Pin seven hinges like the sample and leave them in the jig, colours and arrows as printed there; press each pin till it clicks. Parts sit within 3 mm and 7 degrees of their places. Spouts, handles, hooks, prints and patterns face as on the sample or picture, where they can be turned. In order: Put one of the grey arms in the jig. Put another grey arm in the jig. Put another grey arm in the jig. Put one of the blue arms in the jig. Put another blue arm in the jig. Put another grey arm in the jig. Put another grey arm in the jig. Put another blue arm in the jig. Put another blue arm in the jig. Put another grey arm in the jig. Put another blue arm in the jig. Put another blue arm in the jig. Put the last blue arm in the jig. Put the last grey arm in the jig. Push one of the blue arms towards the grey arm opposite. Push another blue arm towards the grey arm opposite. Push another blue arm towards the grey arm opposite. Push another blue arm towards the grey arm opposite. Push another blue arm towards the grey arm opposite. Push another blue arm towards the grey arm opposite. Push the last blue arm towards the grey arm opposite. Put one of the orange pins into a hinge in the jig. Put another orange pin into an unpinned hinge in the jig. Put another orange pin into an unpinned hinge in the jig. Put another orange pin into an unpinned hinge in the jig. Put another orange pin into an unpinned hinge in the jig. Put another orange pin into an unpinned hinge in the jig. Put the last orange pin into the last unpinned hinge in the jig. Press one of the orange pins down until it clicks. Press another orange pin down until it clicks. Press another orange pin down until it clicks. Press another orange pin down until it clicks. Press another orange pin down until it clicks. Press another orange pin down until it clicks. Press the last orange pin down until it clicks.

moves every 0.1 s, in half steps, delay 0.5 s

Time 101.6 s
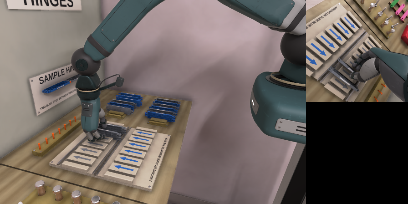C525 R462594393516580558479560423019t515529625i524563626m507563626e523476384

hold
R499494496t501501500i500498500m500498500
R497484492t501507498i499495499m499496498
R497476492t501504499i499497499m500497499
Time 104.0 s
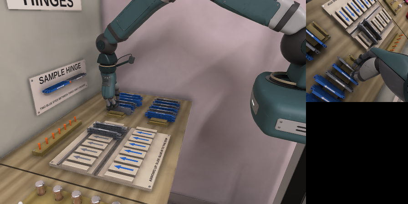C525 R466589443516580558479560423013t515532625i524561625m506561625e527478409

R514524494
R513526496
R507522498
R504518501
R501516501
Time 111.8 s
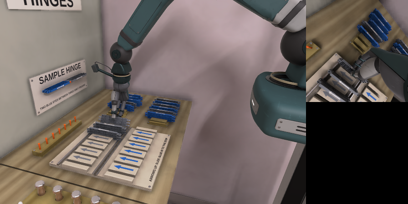C525 R468594416484580442521560577004t515536625i523555626m507555625e531469404

R498500490
R498502490
hold
R500500497
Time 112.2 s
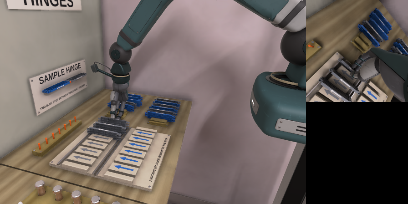C525 R468594415484580442520560577013t515532625i524560625m507560625e531469404

hold
R500500500
hold
Rt500503499i500499500
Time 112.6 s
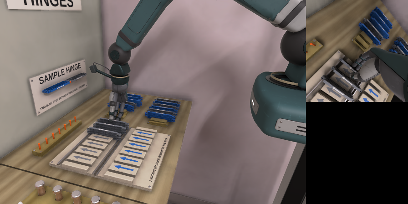C525 R467594413484580442521560577018t515531625i524563626m507563625e531469402

R501492504t500502500i500498500m499498500
R503484508t500501500
R503476508
R503474506500496500500
R509476508500476500500
R517480511500454500500
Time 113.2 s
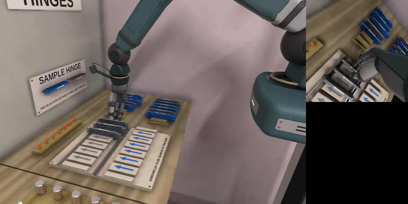C525 R467594412484580442521560577016t515532624i524563626m507563625e530469402

R524488515500436500500
R527494515500428500500
R529496517500424500500
R528498514500422500500
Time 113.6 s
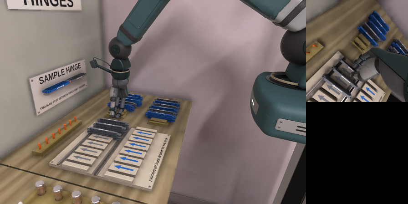C525 R468589414485580442519560578014t515532625i524561625m506561625e533466403

R530500512500422500500
R530500512500422500500
R531500511499422499500
R530500509499422499500
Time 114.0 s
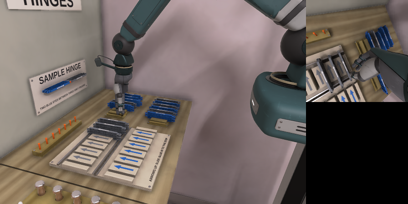C525 R474587417513580441482560578014t515532625i524561625m506561625e535464405

R531500508500420500500
R531500508500420500500
R531500508500422500500
R533500509500422500500
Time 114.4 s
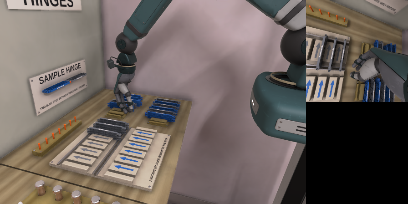C525 R482586420543580458442560556014t515532625i524561625m506561625e536464406

R537500508500422500500
R537498508500422500500
R535498509500422500500
R537500508499422499500
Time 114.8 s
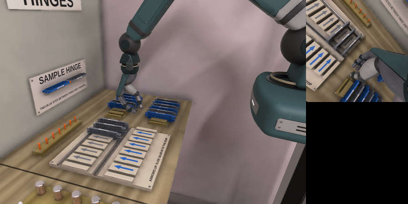C525 R489586423559580489422560515014t515532625i524561625m506561625e537462406

R538502509499422499500
R540504511500424500500
R538506512500428500500
R537506511500432500500
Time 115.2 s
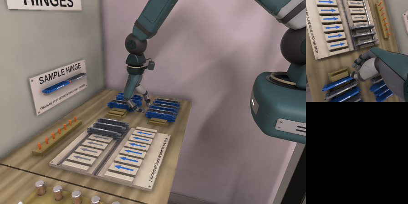C525 R496586426555580522425560471014t515532625i524561625m506561625e540459406

R528510508500448500500
R517512505500466500500
R509510503499482499500
R504504501499492499500
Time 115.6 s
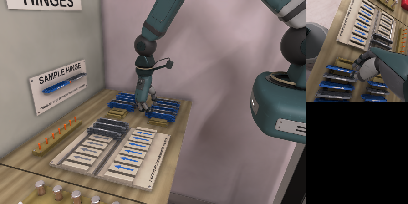C525 R504587429535580549453560436014t515532625i524561625m506561625e543456405

hold
R501500501500500500500
hold
hold
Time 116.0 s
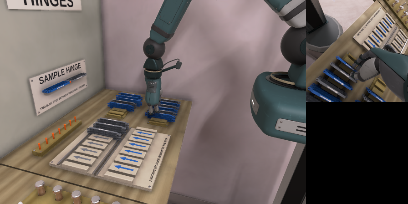C525 R508589431517580558477560424014t515532625i524561625m506561625e545454405

hold
R507512496
R514522494
R511524497
R507522498
R503520500
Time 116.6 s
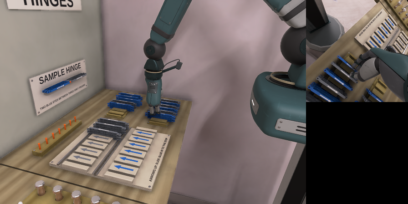C525 R509589431516580558479560423014t515532625i524561625m506561625e545454406

R501516501
R500510500
R499506496
R497504492
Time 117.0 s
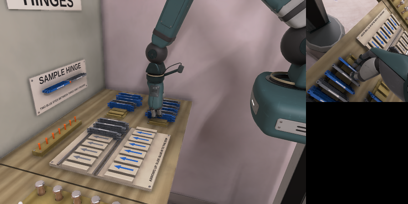C525 R511593431516580558478560423014t515532625i524561625m506561625e543456406

R497502489m501501501
hold
Rm501504502
R500502497i501502501m500505502
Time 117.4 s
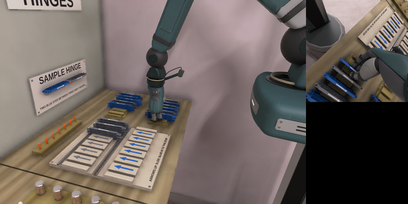C525 R511596431516580558478560423014t515532625i524561625m506561625e542458407

Rm500506502
Rt500506499i501497500m500498501
R500504500t500506500i500495500m500497501
R500506503t500506500i500495500m500496501
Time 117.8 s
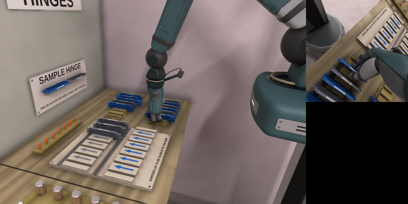C525 R510597429516580558478560423012t515532625i523560625m506558624e541458406

R501504504t500499500i500495500m500500499
Rt500504499i500499500m500499500
Rt501509497i499499499m500497499
hold
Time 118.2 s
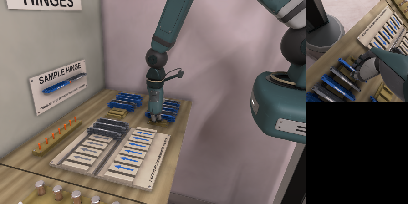C525 R510596429516580558478560423010t515533625i524559625m506557625e541458406

hold
R499498499i500498499
R499494496
R497488494
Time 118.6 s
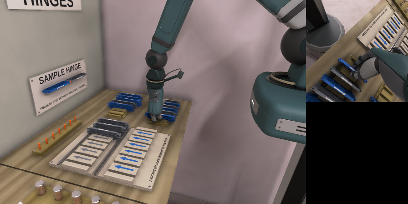C525 R511597429516580558478560423006t515534625i524554626m506555625e541459407

R498484493
R500478494
R498472493t500505499i499497499m499496498
R496458487
